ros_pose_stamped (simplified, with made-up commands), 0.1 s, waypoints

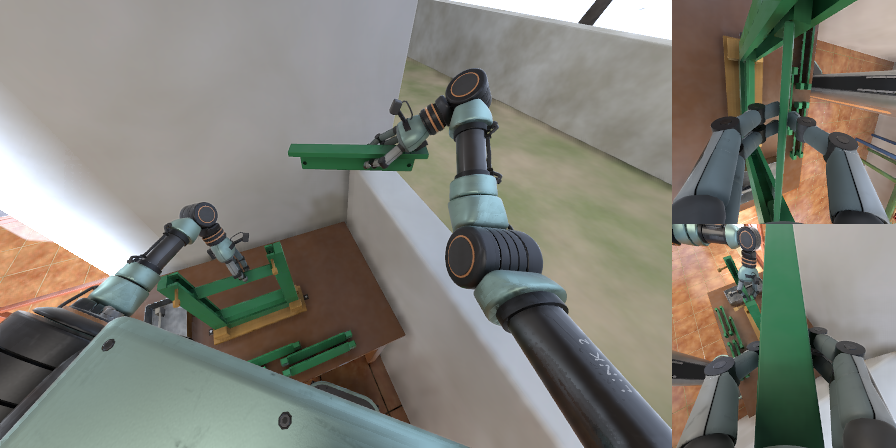R 620 87 649, -15 73 -66, 98 21 1, 14, tips 0 -15 145, 12 16 146, -12 16 146. L 365 409 314, -21 -41 -89, -70 -57 43, 2, tips 0 10 145, 12 -9 146, -12 -9 146. Base. Head 17 50. Camera 129 25 980, 61 19 -77, 29 -96 0
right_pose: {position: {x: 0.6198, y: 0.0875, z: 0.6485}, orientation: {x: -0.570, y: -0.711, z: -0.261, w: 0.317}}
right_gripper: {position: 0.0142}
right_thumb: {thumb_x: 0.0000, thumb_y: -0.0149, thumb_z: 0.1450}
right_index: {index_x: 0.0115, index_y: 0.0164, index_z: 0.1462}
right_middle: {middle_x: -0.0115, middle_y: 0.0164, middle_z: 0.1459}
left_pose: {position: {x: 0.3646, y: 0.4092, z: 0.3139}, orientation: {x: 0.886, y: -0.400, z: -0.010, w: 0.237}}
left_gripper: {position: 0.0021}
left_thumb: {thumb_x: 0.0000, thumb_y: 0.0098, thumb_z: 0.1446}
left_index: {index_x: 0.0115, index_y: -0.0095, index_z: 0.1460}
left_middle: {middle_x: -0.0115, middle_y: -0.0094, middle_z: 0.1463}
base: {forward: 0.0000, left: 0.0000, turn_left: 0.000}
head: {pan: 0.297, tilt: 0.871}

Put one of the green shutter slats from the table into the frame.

right_pose: {position: {x: 0.6189, y: 0.0873, z: 0.6495}, orientation: {x: -0.570, y: -0.711, z: -0.262, w: 0.317}}
right_gripper: {position: 0.0000}
right_thumb: {thumb_x: 0.0000, thumb_y: 0.0060, thumb_z: 0.1348}
right_index: {index_x: 0.0115, index_y: -0.0010, index_z: 0.1388}
right_middle: {middle_x: -0.0115, middle_y: 0.0012, middle_z: 0.1400}
left_pose: {position: {x: 0.3649, y: 0.4091, z: 0.2204}, orientation: {x: 0.885, y: -0.397, z: -0.011, w: 0.245}}
left_gripper: {position: 0.0000}
left_thumb: {thumb_x: 0.0000, thumb_y: -0.0095, thumb_z: 0.1338}
left_index: {index_x: 0.0115, index_y: 0.0059, index_z: 0.1382}
left_middle: {middle_x: -0.0115, middle_y: 0.0066, middle_z: 0.1385}
base: {forward: -0.0003, left: -0.0009, turn_left: 0.000}
head: {pan: 0.282, tilt: 0.873}
